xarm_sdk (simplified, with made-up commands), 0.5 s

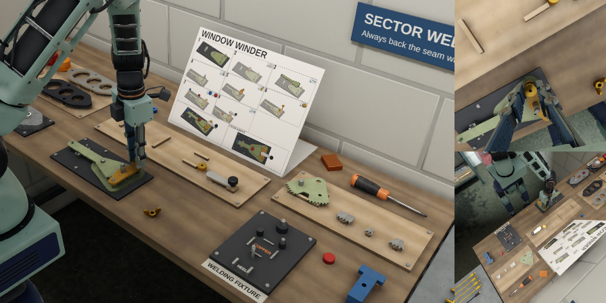R 440 87 62, 0 0 -100, -23 -97 0, 24. Base. Camera -213 -705 798, 65 50 -58, 63 -77 4
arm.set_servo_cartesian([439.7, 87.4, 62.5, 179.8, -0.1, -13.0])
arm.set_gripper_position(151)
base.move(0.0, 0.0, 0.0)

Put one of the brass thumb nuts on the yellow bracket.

arm.set_servo_cartesian([440.4, 88.2, 61.5, 179.9, 0.0, -50.8])
arm.set_gripper_position(98)
